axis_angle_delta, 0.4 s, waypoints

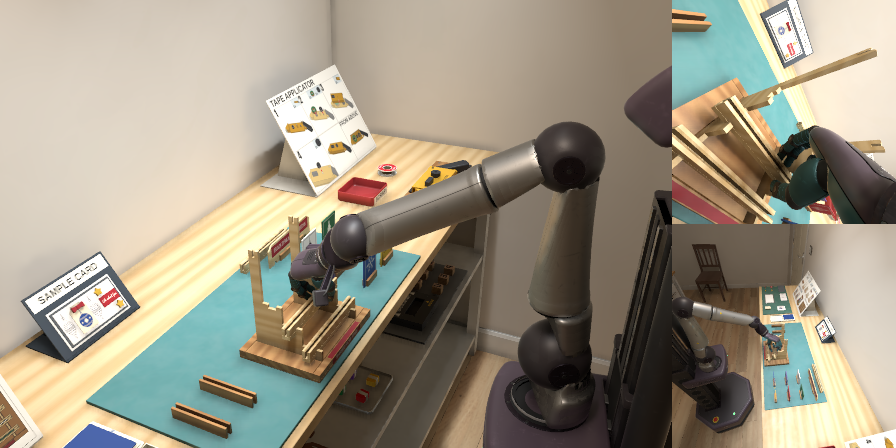R 495 -84 88, -8 -45 -89, 99 -17 0, 25, tips 15 27 125, 24 67 125, 6 67 126, -10 40 65, -21 39 59. Base. Camera 160 902 796, 25 -84 -47, -96 -27 -2

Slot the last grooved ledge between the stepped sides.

position: -1.1 -0.3 2.9; gripper: 2.5; thumb: 0.0 0.0 0.0; index: 0.0 0.0 0.0; middle: 0.0 0.0 0.0; ring: 0.0 0.0 0.1; little: 0.0 0.0 0.1
